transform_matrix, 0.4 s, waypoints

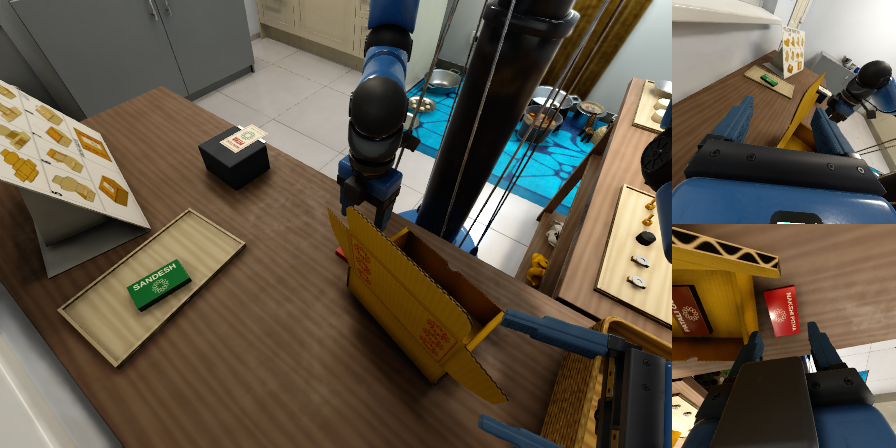R 397 -51 858, 0 0 -100, -6 -100 0, 64. L 584 207 1015, 16 -97 -20, -95 -21 24, 80. Base. Camera 736 127 1308, -51 -36 -78, -60 80 2
right matrix: 0.998 -0.065 0.001 0.397 -0.065 -0.998 0.004 -0.051 0.001 -0.004 -1.000 0.858; gripper: 0.064
left matrix: 0.277 -0.948 0.159 0.584 -0.152 -0.206 -0.967 0.207 0.949 0.243 -0.201 1.015; gripper: 0.080
base: 0.000 0.000 0.000

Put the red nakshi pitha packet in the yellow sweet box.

right matrix: 0.998 -0.065 0.002 0.395 -0.065 -0.998 0.004 -0.051 0.002 -0.004 -1.000 0.778
left matrix: 0.276 -0.948 0.159 0.584 -0.152 -0.206 -0.967 0.207 0.949 0.243 -0.201 1.016
